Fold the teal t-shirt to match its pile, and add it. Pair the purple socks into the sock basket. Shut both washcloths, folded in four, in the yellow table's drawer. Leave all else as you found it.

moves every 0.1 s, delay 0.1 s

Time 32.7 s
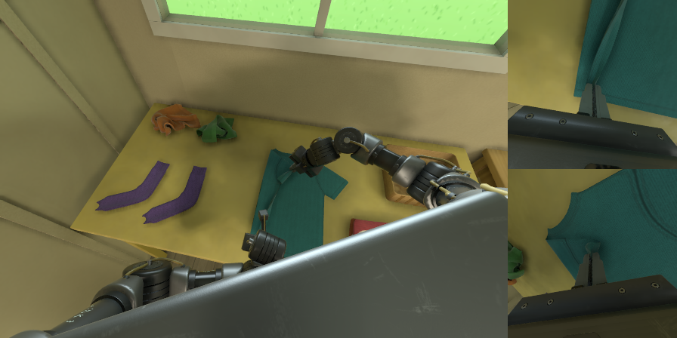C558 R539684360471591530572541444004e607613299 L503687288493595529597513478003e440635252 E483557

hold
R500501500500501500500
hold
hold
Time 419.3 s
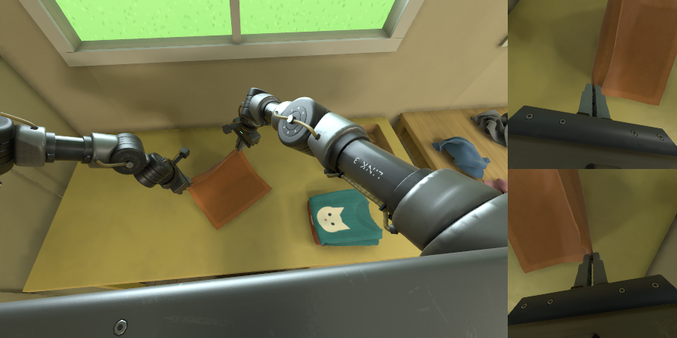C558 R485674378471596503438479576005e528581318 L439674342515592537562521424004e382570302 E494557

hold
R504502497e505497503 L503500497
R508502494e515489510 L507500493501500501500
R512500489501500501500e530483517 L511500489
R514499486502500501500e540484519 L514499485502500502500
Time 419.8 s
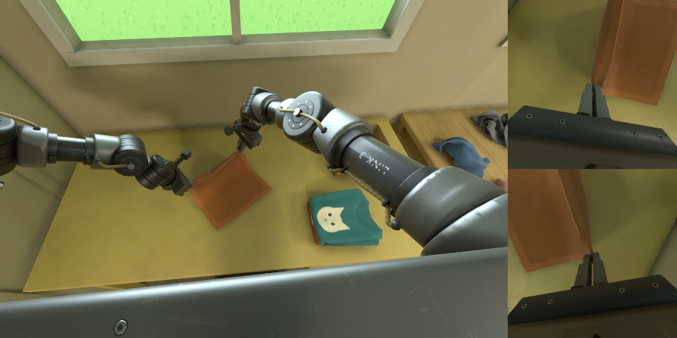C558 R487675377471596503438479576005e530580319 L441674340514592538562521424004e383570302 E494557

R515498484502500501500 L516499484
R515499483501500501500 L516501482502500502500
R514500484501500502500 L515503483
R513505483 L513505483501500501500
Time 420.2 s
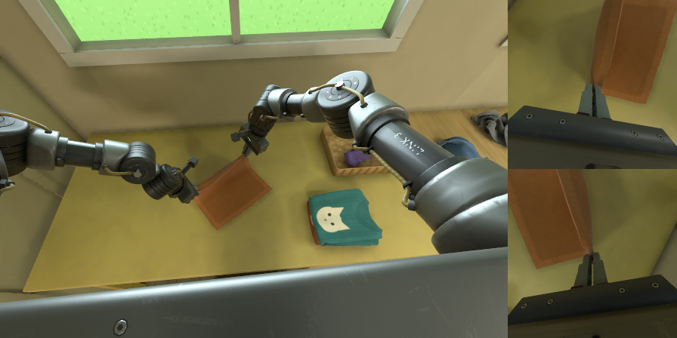C558 R492674370469595505439476575005e546574326 L447674333512591540562525425004e385572303 E494557

R513508483501500501500 L513507484501500501500
R513509483501500501500 L513508485
R514510484 L514510484501501501500
R513510484500500501500 L513510485502501501500
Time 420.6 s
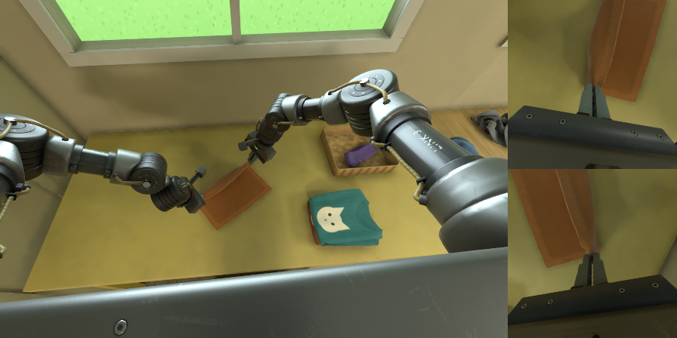C558 R498677364468594507439474575005e558574327 L452677327511591541561526425004e390577304 E494557

R512512485 L512512485e513513502
R512513486 L511513486
R511514487 L511515486
R511515487 L511516487
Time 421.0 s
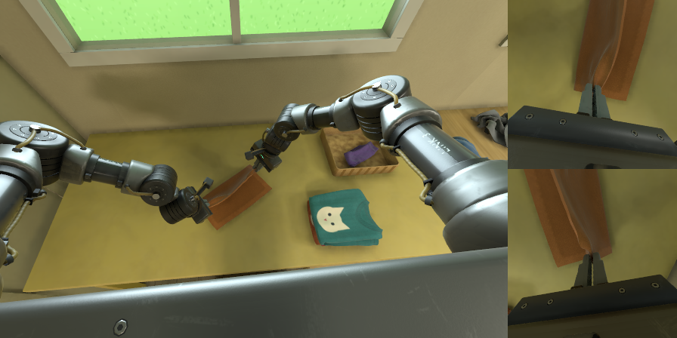C558 R503682358467594507439474575005e565576326 L457682321511590542561527425004e394582305 E494557

R510516488 L510516488
R510517488 L509517489
R509519489 L509518489499500499500
R508518490499500499500 L508518490498500499500e500520489
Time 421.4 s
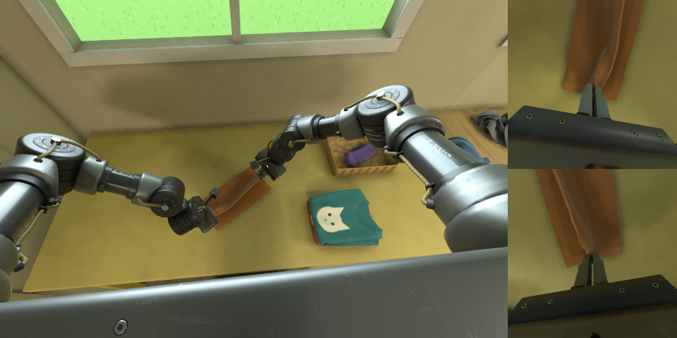C558 R507689353467594507439474575005e569581325 L461689316511590542561527425004e398589303 E494557

R507516492498500498500 L506515492498500498500
R504511495 L504512495
R501506497 L502506498
hold
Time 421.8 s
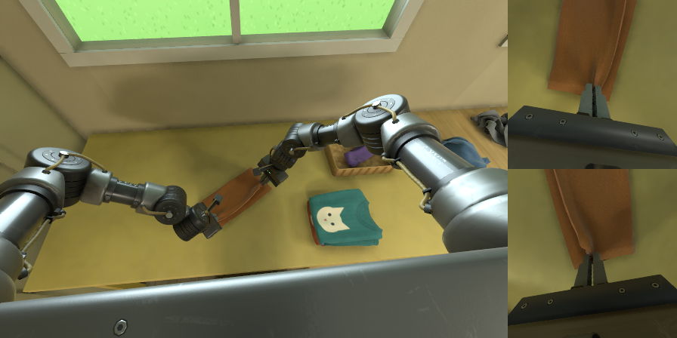C558 R509695350469595505439476575005e569585323 L464695313513591540561524425004e399596300 E494557

hold
hold
R500500500
R500502500498500498500 L499502499498500499500
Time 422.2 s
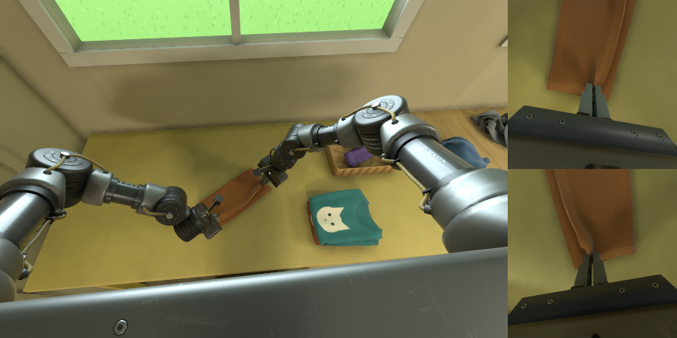C558 R509695350469595505439476575005e569585323 L463695313513591540561524425004e399596300 E494557

R501505499495500496500 L500505499495500496500
R501507498493500494500 L501507499493500494500
R502508498493500494500 L502508498492500494500
R501506499494500495500 L502506498494500495500
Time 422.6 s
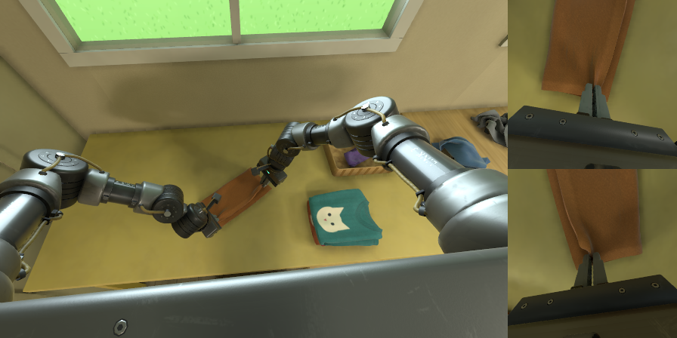C558 R509697349474597498438485577005e564586323 L464697313518593533562516423004e397596299 E494557

hold
L500501499499500499500
hold
hold
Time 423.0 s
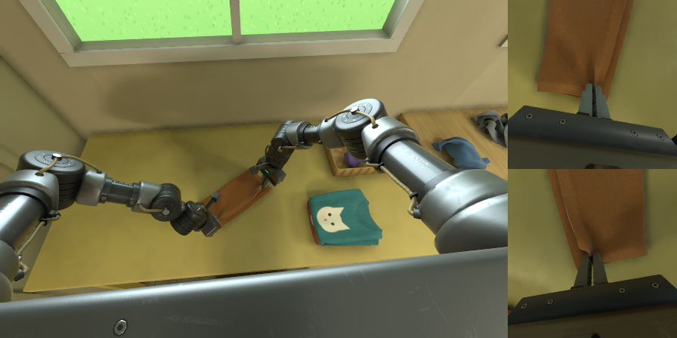C558 R510698349477597495438490577005e559587323 L464698313521593530563511423004e396596299 E494557

R501501499499500499505 L501501499499500500510
R502501498499500499506 L502501498499500499508
R502501497 L502501497499500499500
R502500497499500499506 L502500497499500499503
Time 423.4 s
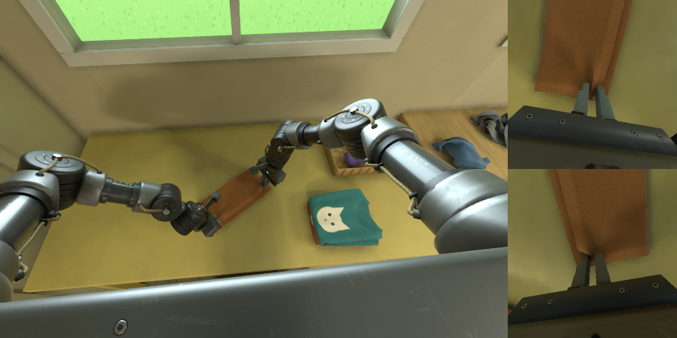C558 R510699349478597494437491577012e559587322 L464698312521593529563510423014e396596298 E494557

R502500497 L502500497
R502500497499500499505 L502500497499500499509
R502500497 L502500497499500499500
R502500498499500499506 L502500498499500499506
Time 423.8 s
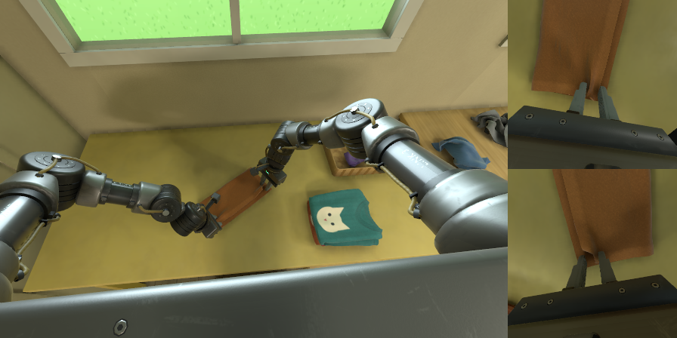C558 R511699348479598493437493578023e559587323 L465698311522593528563508423023e395596298 E494557

R502500498 L503500498499500499500
R502500497499500499505 L503500498499500499505
R502500497499500499500 L502500497
R502500498 L502500498499500500500
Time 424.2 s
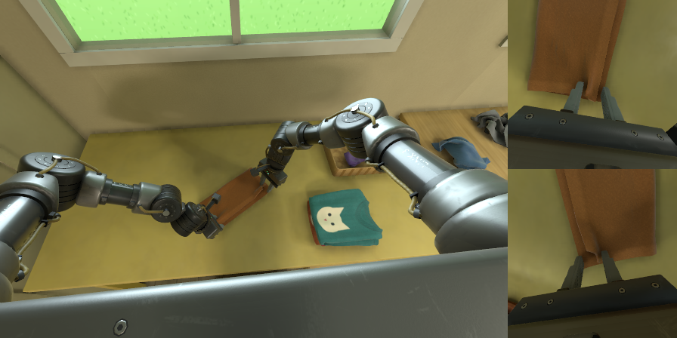C558 R512699347480598491437494578034e559587323 L466698310524594526563506423034e395597298 E494557

L501500499
R501500499499500500500
hold
hold
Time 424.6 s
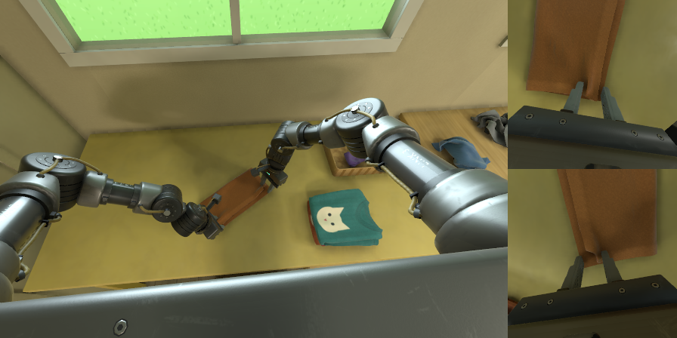C558 R512699346481598490437495578034e559587323 L466698309523594526563505423034e396597298 E494557

hold
R501496499 L500496499
R501490499500500500505 L501490498500500500505e499492504
R501483499500502500500 L500483500500502500500
R500479499500505500508 L499479503500505499508
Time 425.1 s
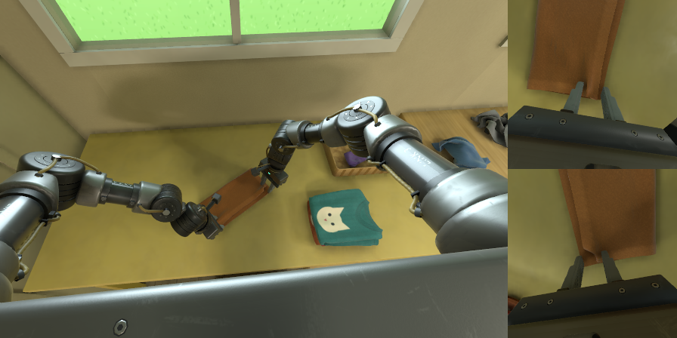C558 R512697346481598490437495578034e560586323 L466697309523594526563506423034e396596298 E494557

R500478499500506500500e512482507 L495478506500507500500
R500478500500506500500 L493479509500506500500
R500480499500505500500 L492479511500505500500
R500481499500505500503 L491480511499505500503
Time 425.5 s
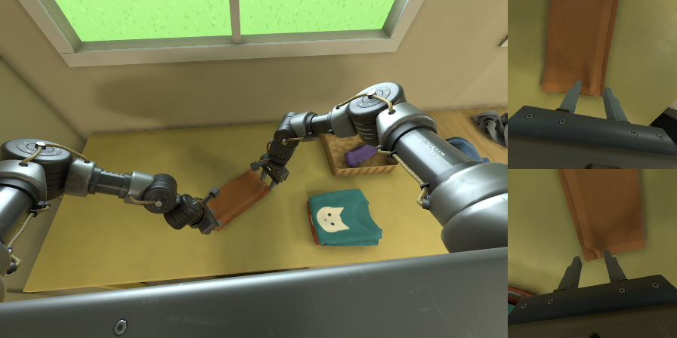C558 R512688346480598492443495582042e565579326 L465688311526594524557505418042e392589301 E494557

R499484500500504500500 L494484508499504500500
R500488500500503500500 L495489506500503500500
R500494500 L497494503e497492502
Le501494503
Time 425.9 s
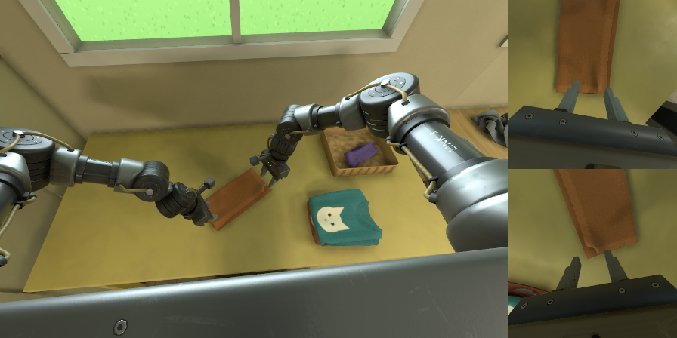C558 R512682345480598493448495585045e569575327 L462682315527594522552505415045e389582302 E494557

hold
hold
hold
R499498496499504500500 L499499505499504501500
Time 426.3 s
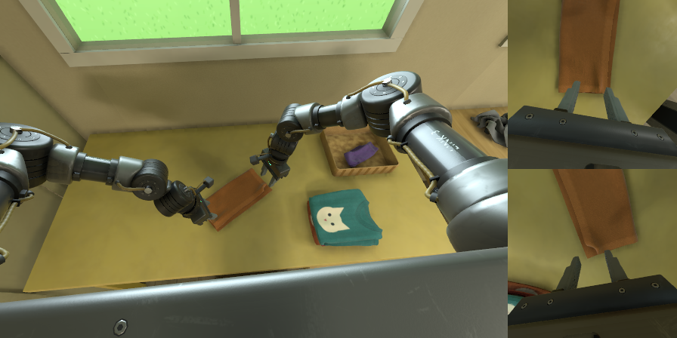C558 R512682345480598494448495585045e569575327 L462681315527594522552505415045e389581303 E494557

R498496493498508501504 L497498511498508503504
R497496489498513502500 L495497519498512505500
R497496488498516503506 L495497522497515506506
R496497486497518503500 L495497525496518506500
